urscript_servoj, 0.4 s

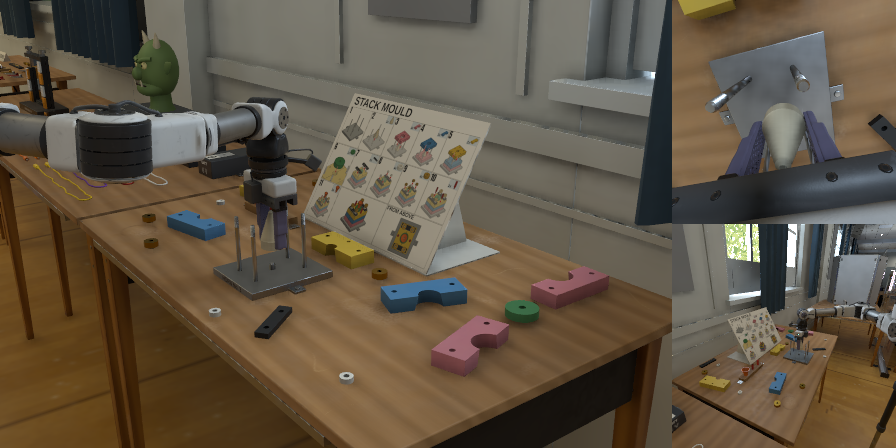R joints 73 90 -95 101 -92 85 -147, 711 -199 77, 0 0 -100, -9 -100 0, 45. Torso joints 654. Base. Camera -32 -1284 564, 60 73 -33, 77 -64 -2
servoj([1.2813, 1.5664, -1.6528, 1.7679, -1.5972, 1.4888, -2.5615])
rq_move(150)
set_torso([0.654])
set_base([0.000, 0.000, 0.0000])

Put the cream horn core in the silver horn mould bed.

servoj([1.2793, 1.5407, -1.6803, 1.7694, -1.6203, 1.4624, -2.5552])
rq_move(174)
